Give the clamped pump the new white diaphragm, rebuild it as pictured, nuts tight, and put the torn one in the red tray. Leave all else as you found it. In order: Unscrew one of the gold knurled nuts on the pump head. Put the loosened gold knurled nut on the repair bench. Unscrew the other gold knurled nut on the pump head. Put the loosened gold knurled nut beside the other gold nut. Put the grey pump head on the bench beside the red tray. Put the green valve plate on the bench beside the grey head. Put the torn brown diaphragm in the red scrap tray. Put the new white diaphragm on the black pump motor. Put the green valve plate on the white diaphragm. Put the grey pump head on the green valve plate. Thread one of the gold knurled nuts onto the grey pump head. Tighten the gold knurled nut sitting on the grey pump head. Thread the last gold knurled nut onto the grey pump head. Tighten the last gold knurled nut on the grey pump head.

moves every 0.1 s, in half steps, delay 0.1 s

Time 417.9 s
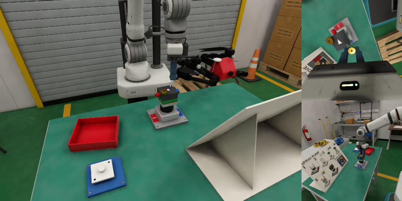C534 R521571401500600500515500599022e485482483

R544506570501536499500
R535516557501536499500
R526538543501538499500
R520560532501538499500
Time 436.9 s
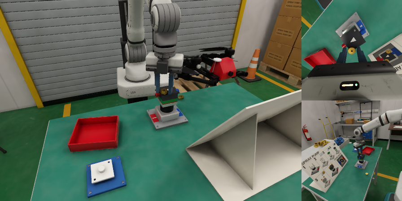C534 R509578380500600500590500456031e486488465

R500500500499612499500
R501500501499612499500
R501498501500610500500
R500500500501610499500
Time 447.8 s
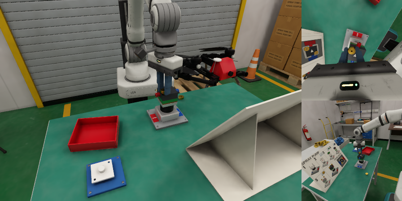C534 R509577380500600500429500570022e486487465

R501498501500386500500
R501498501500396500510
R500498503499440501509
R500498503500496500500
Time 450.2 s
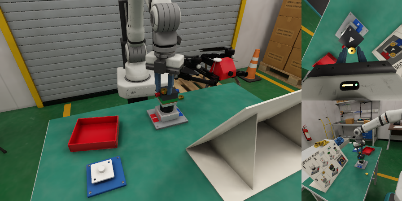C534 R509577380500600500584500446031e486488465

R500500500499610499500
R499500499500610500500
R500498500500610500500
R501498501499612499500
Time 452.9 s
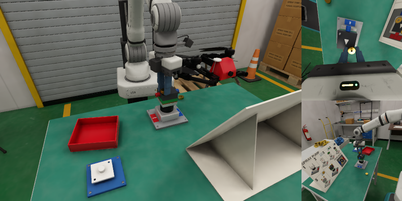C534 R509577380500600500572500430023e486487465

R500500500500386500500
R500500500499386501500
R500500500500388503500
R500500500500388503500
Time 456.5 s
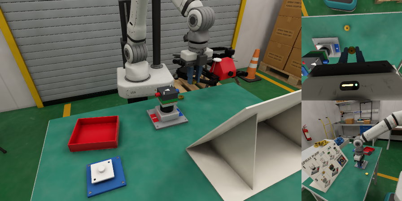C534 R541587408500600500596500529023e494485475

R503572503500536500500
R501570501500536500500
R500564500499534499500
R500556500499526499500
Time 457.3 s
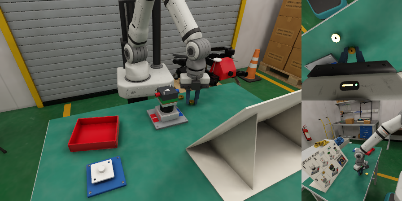C534 R541609408500600500600500495023e501490466

hold
R500502500
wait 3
R500500500500500500515
hold
hold
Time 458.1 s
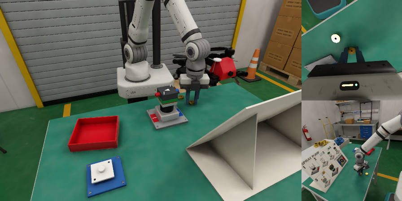C534 R541609408500600500600500495024e501490466

hold
hold
hold
R500482500501502499500
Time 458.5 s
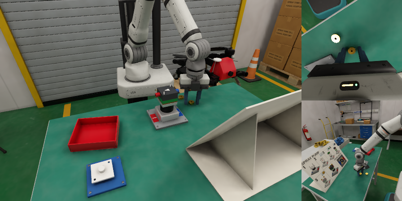C534 R541609408500600500600500495038e501490466

R500464500503506497500
R501446501508518494500
R503434503514528491500
R503424503515530489500
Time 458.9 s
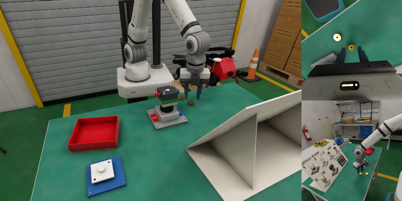C534 R542599408504600505598497483038e497488469

R500420503514530488500
R500420500514532488500
R497424497516532488500
R493434493516532488500
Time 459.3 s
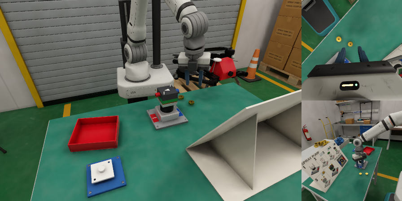C534 R542582408515598513591491460038e492485474

R488444492516532488540
R485456489516532488540
R481468485516532488540
R472482480515532487500
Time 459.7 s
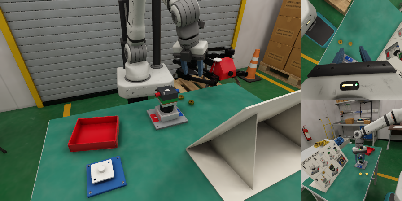C534 R539573406526595519580490441054e489485474

R464490475514532488500
R455496466515532489500
R449498461516532488500
R445500460516532488500
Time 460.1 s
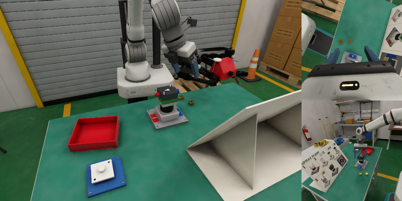C534 R531571400539589522563491423080e485485472

R445498460514532488500
R443500458514530488500
R445502460512528490500
R459506468512526492500
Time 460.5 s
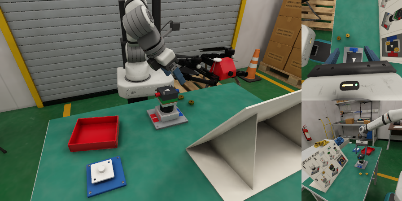C534 R519570391552583521543496410080e481487466

R477506481510522493500
R491504492507512495500
hold
R500500500
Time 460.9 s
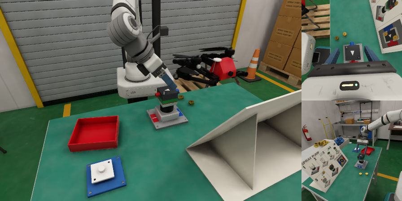C534 R515571387558579519531500405080e478488462

hold
hold
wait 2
R500514500
R500528500
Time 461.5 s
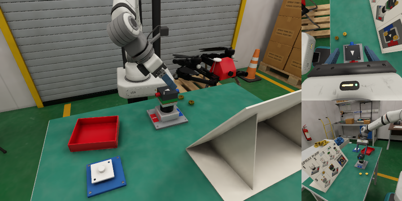C534 R514572387558579519531500405080e478488461

R500540500
R500542500
R500538500
R500526500
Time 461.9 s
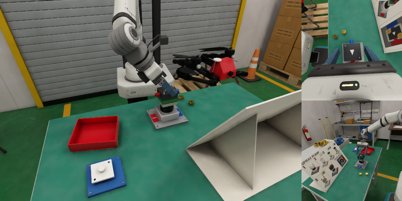C534 R515580387558579519531500405080e478490458

R500512500
hold
hold
R499500501500500500468
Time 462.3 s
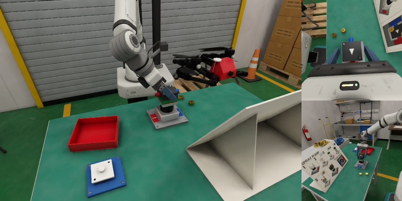C534 R515583387558579519531500405080e478490457

hold
hold
hold
hold
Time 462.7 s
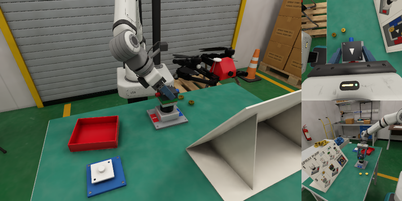C534 R514583387558579519531500405061e478490457

hold
hold
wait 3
R500486500
R500472500
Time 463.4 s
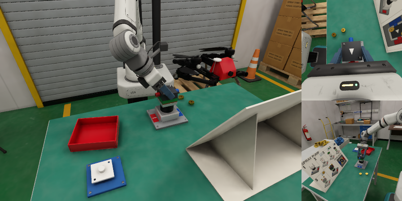C534 R514582387558579519531500405057e478490457

R500464500
R500462500
R496458499
R483460495
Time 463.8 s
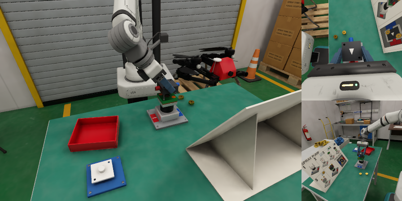C534 R514575387558579519531500405057e478489460

R453472484
R423486475
R404496469
R401508469
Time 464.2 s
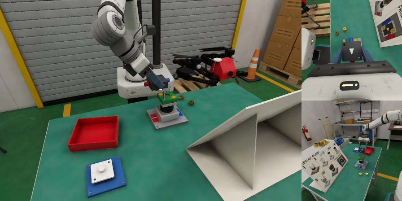C534 R500570383558579519531500405057e473490458

R417540472
R438574478
R463598487
R483606495
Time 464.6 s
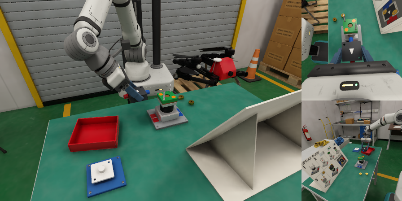C534 R487581378558579519531500405057e468494451

R494604500
R499594499
R500574500
R500552500
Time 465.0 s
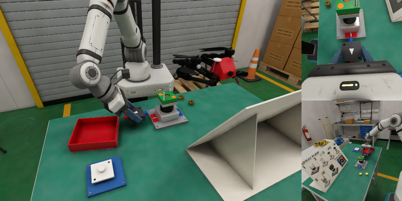C534 R485603377558579519531500405057e465502440

R500532503
R499518501
R500508500
hold
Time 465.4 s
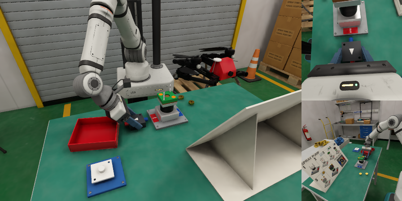C534 R485608378558579519531500405057e464504438

hold
R500502500
R500500500500500500517
hold
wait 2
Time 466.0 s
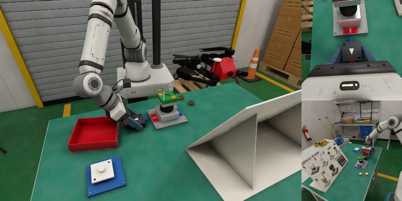C534 R485608378558579519531500405073e464504438

hold
hold
R500484500
R500466500
R501440501
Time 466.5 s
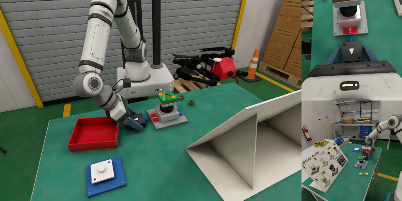C534 R485607377558579519531500405074e464503438

R501422501
R503406503
R509398502
R523400508
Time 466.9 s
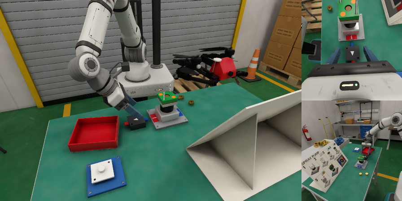C534 R486589378558579519531500405074e467496448

R542412514500500500504
R566444523
R588476529
R595496530
